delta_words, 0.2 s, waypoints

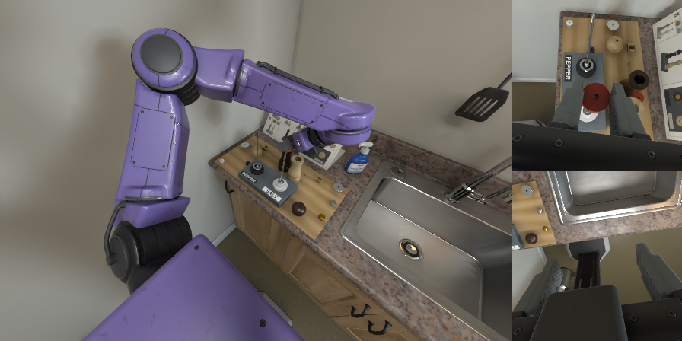R 480 117 170, 0 100 0, 76 0 -66, 94. L 96 341 408, -42 72 55, 79 0 61, 33. Base. Head 41 49. Camera 603, 0 75 66, 100 0 0

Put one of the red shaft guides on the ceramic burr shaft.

R right 0 L down 7 close 10 B500500500
